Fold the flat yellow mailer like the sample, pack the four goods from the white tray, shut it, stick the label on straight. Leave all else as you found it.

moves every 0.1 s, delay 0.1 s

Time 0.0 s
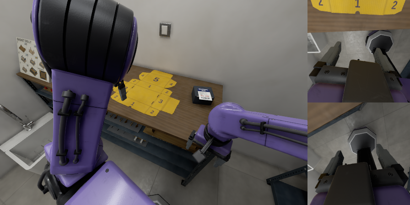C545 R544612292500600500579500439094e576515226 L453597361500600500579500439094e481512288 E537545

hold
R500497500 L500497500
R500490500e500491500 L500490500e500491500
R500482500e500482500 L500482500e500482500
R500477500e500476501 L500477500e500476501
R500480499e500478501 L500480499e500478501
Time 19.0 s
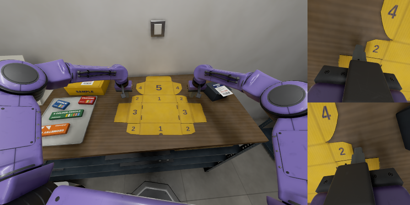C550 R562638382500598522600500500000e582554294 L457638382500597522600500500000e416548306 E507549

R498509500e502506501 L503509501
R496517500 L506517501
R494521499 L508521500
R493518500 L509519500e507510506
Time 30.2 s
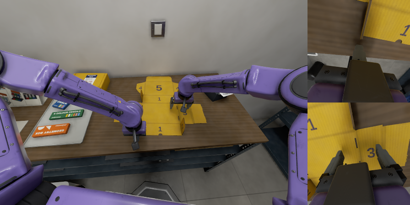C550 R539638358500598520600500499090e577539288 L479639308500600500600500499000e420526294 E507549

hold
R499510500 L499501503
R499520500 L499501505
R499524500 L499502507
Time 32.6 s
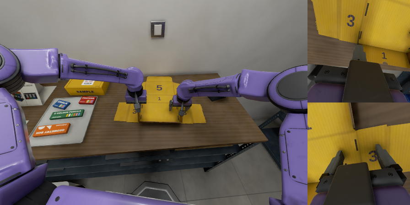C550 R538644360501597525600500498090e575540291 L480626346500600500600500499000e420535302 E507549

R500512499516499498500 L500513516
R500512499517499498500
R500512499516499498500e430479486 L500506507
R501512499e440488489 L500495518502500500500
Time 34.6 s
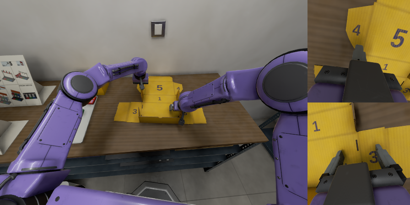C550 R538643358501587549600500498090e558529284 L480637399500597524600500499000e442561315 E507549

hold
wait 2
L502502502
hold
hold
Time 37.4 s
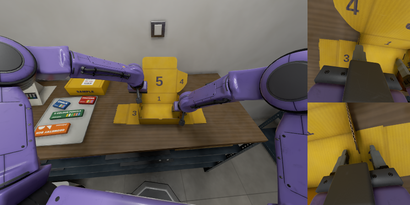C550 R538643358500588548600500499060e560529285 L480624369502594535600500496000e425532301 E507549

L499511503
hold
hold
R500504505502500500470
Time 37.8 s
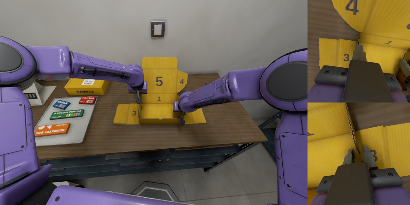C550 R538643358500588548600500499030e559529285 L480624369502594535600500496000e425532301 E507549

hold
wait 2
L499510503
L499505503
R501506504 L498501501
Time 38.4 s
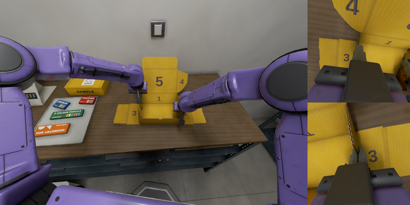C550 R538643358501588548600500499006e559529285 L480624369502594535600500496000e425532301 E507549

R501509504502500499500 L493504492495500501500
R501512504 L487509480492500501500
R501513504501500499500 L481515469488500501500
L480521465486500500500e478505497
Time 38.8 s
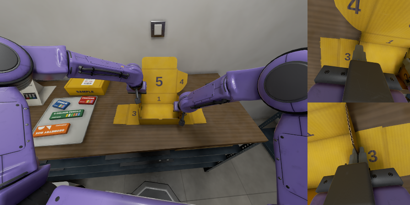C550 R538643357501588548600499499007e559529284 L478624366501595531600500496000e422531299 E507549

L486530470483500501500e485515506
L494539476479500501500
L507540485479500501500
L515540489479500502500
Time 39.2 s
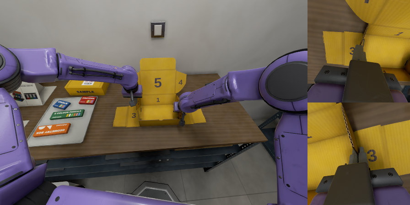C550 R538644358500588547600500499007e559530286 L474626359501598518600499496000e419534301 E507549

R501503504499500500500 L499503505502500500510e499498498
L494502507506500500505
hold
L496502507
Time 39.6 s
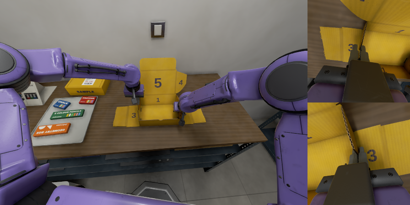C550 R538643357500588547600500499006e559529285 L474626358501599517600500497000e418533300 E507549

hold
hold
R501501500500500500500
hold
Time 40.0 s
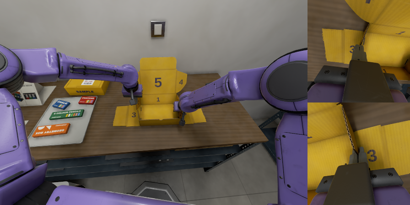C550 R538643357500588548600500499006e559529284 L474626358501598518600499497000e418533299 E507549

hold
hold
R500500500
hold
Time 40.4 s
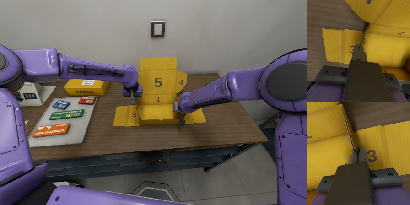C550 R538643357501588548600500499006e558529283 L474626358501598517600499497000e418533299 E507549

hold
hold
R500501501500500500526
hold
R500503501499500501500
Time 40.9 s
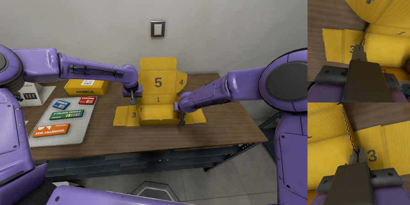C550 R538643357501588548600500499021e558529283 L474626359501598517600499497000e418533299 E507549

hold
hold
R498504501501498500500
R496506501502495500500
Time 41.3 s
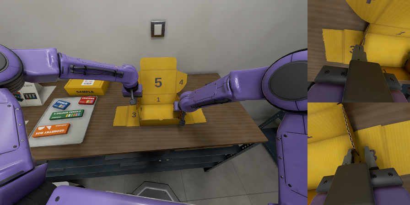C550 R538643357500588547600501499032e560529284 L474626359501598518600499497000e418533299 E507549

R496508501 L502506502
R497510501501496500500 L504509503500498500500
R499511501 L507513505500497501500
L508517508500496501500
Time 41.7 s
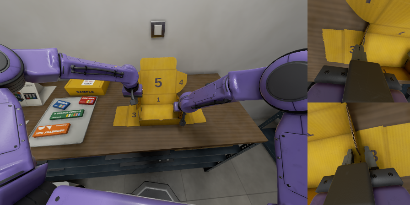C550 R538644358498588548600500504032e560530285 L475626359501598518600499498000e420533300 E507549

L509520510500496501500
L508522512501496500500
L507521513501496500500
L505521513
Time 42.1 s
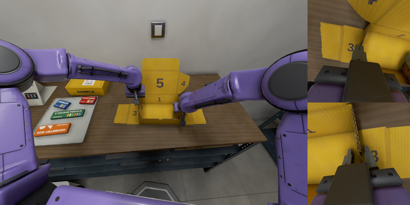C549 R538644358498588547600500504032e561530287 L478628361500598519600500502000e424534303 E507549

R500509508 L503520512
R500508509502500500484
hold
R499507509
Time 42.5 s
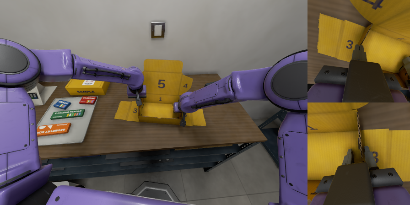C549 R537644357498589546600500505017e563530286 L479630362500598521600500503000e425534304 E507549

R500507509503500500500
R500507509503500500484
hold
hold
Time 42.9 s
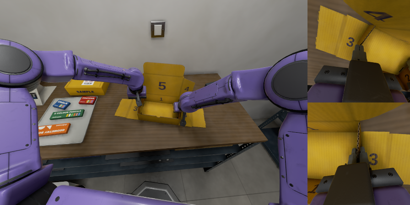C550 R538643357500588547600498503009e560529285 L478631362499598520600500504000e425535304 E507549

hold
hold
L500501505
R497508507 L499495504
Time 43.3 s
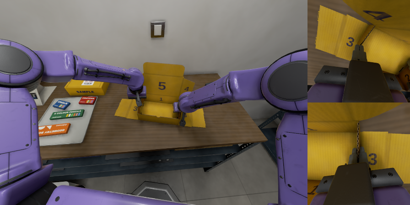C550 R538643357501588547600497502008e559529285 L478631362499598520600500503000e425535304 E507549

R496511507e483503501 L492492495
R497514507502497502500e482506503 L483491483498500500500
R497515506502498501500e481507504 L476492472
Re479507504 L473494468e469487478
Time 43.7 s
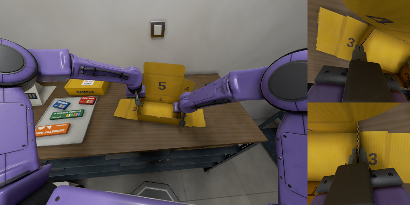C550 R537643357499588547600499503008e561529285 L475628359499598519600500504000e421532300 E507549

L480497476498500500500
L489499486
R504515507
hold
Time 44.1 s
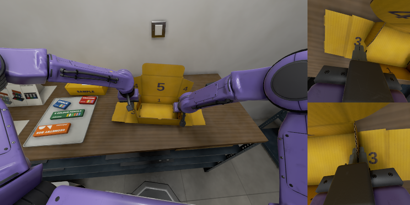C550 R537643356497588547600501505006e562529285 L469627351500598518600500503000e416529295 E507549

hold
hold
L493506509496503500500
L485511515493505500500
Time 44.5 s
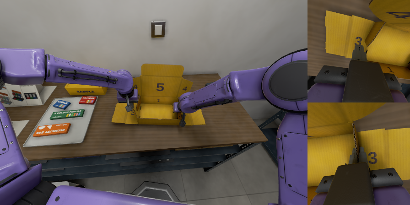C550 R537643357498588548600500504006e560529285 L469627351500598518600500503000e415530296 E507549

L484512515493505500500
L489509511
hold
L500502504499501501500
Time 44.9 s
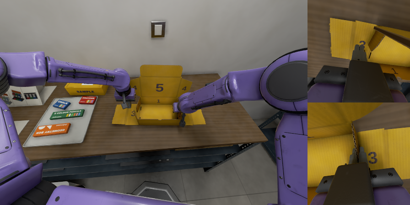C550 R537643357499588548600499504006e559529285 L465629354501599512600499499000e412534298 E507549

hold
hold
hold
L505513493495499500500
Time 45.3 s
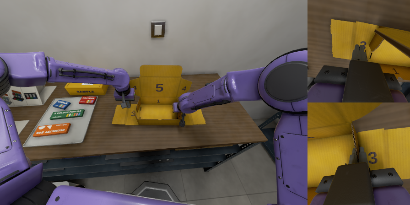C550 R537643357499587549600499504006e558529285 L464629354500599512600500498000e412534298 E507549

L510521485491498500500
L518523486489498500500
L524516496e518511516
L532509505495500500500e523509515
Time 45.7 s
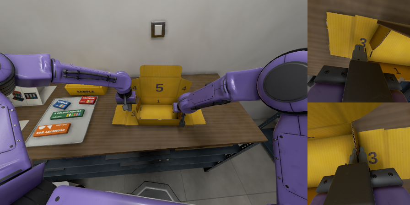C550 R537643357499587549600499504006e558529285 L467634350500600504600500500000e416536301 E507549

L535505508e524507513
L523503506
L505502504
L479499504499500500500
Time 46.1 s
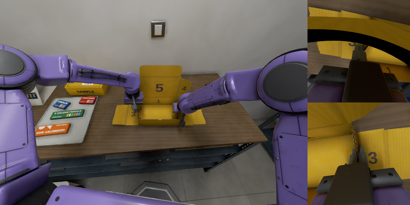C550 R537643357499587549600499504006e558529285 L476635350500600501600500500000e421537304 E507549

L458497504
L445497504498500500500e458501483
L440500504e455505481
L439505503e456509481
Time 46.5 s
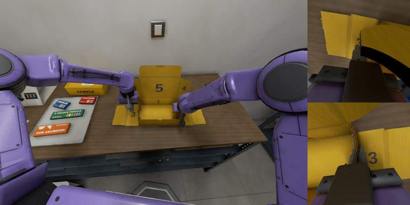C550 R537643357499587549600499504006e558529285 L463634351500600501600500499000e410537300 E507549

L439511504e459511481
L440516503e462513482
L443519503e466516484
L459515503e477511488
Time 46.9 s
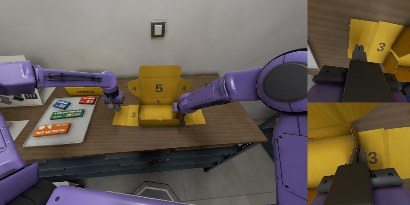C550 R537644357499587549600499504006e558529285 L444636351500600500600500499000e398541294 E507549

L477510503
hold
hold
L501502503
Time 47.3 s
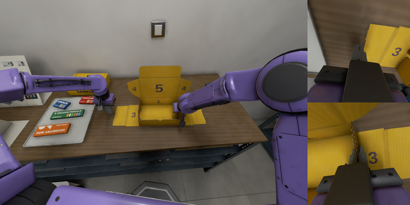C550 R537643357499587549600499504006e558529285 L436639351500600500600500499000e395543292 E507549

hold
R501511505
R501504503
R500500502
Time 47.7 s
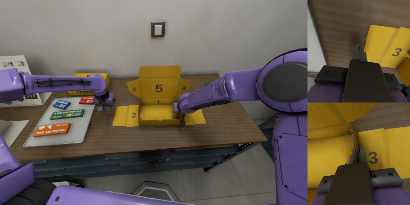C550 R537643357499587549600499504006e558529284 L436639351500600500600500499000e394543292 E507549

hold
hold
R500500500
hold
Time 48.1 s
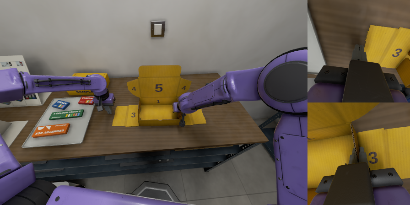C550 R537643356499587549600499504006e557528283 L436639350500600499600500499000e394542290 E507549

hold
R500498500
R500497500
hold
R500498500
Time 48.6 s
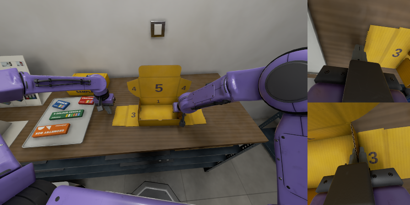C550 R537643356499587548600499504006e558528282 L436639350500600499600500499000e394542290 E507549

R500499500
hold
hold
L502510498500498500500
L503519496500497500500
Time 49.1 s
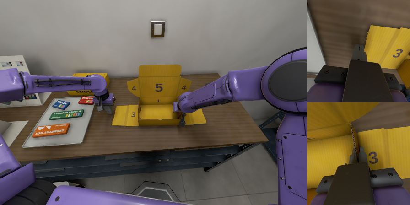C550 R537642356499587548600499504006e558528282 L436639350500600499600500499000e394542291 E507549

L505523496
L505520498500498500500
L508512499
L509506500
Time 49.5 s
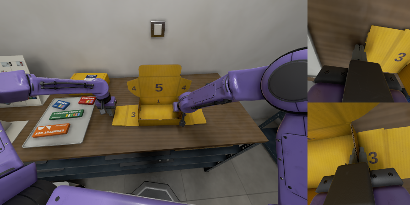C550 R537642356499587548600499504006e558528282 L437646349500600499600500502000e396544293 E507549

L508502500
L507502500
L506500500
L505497500
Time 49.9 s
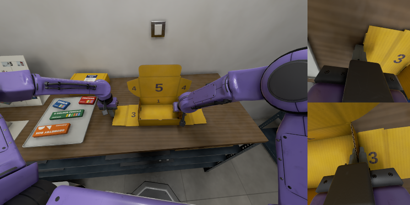C550 R537642356499587549600498504006e559528283 L439646350499600500600501503000e398543294 E507549

L505494500e498501499
L504489500
L505484500
L505479500
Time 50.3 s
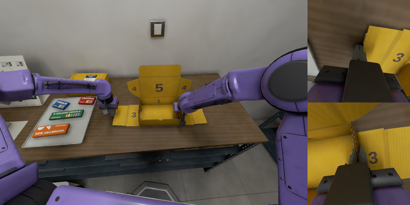C550 R537643356500587548600498504006e558528282 L439644349499600499600501503000e397543293 E507549

L507476500
L510473500
L516467500
L523461501e509485496
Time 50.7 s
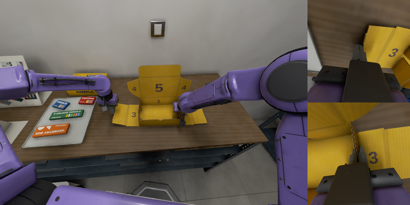C550 R537642356500587549600498504006e558528283 L441637349499600499600501502000e398539291 E507549

L533455501e515482497
L537456501e518482499
L521472500
L499492500
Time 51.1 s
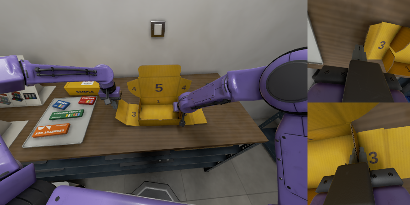C550 R537642356500587549600498504006e558528283 L450624350499600499600501502000e402534291 E507549

L479509499
L468519499
L464532499e479518497
L466541498e480522500
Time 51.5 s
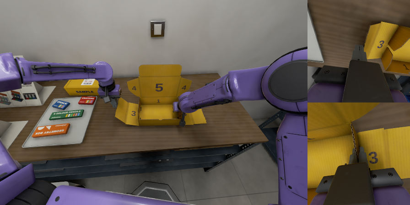C550 R537642356499587548600499504006e559528283 L445626350500600499600500503000e398536289 E507549

L475536498
hold
hold
L499502499
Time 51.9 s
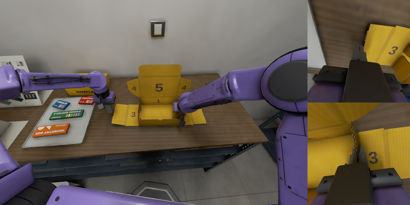C550 R537642356499587548600499504006e558528282 L437636349500600499600500503000e394541289 E507549

hold
hold
L500516498
L501530497
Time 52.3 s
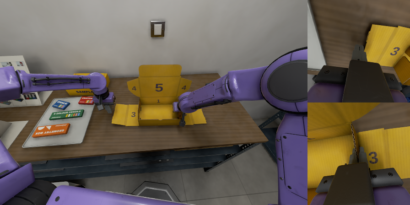C550 R537642356499587549600499504006e558528283 L437636349500600499600500503000e394541290 E507549

L506531496
L512516498
L514491500e504496501
L515470500
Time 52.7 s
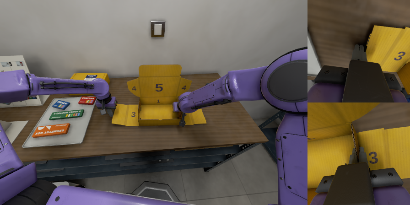C550 R537643356499587548600499504006e558528282 L439644348500600499600500503000e397542293 E507549

L520454500
L527446500501500499530
L537449501501500493500e506484492
L543456501501500487500e500493494
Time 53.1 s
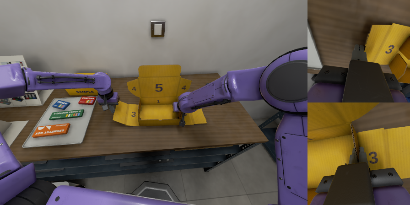C550 R537642356500587549600498504006e558528283 L445631349500600500600500502028e399536290 E507549

L534472501500500488500e496500497
L520484501
L507494500500500496500
hold
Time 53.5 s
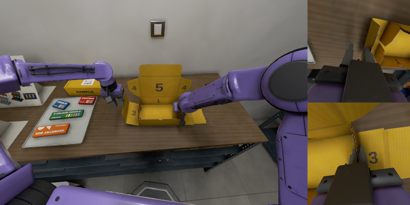C550 R537642356498587549600499504006e558528283 L455622349511599500599489502030e398536289 E507549

hold
hold
R500500500500500499506
L502500500500500499505
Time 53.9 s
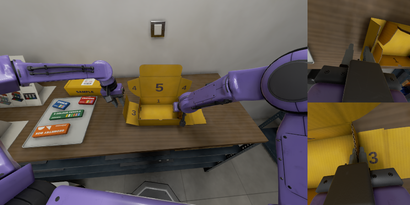C550 R537643356498587549600499504006e558528283 L455622349512599500599488502030e397537289 E507549

L506499500500500496500
L511499500500500492525
L514500500500500490500
L514501500500500489500
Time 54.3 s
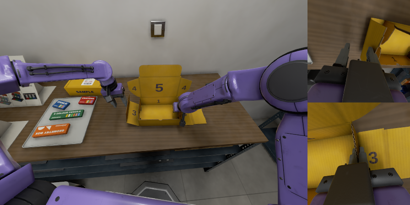C550 R537643356500588548600498504007e558528283 L457622349517599500599483502055e396538289 E507549

hold
hold
L502501500500500498500
hold
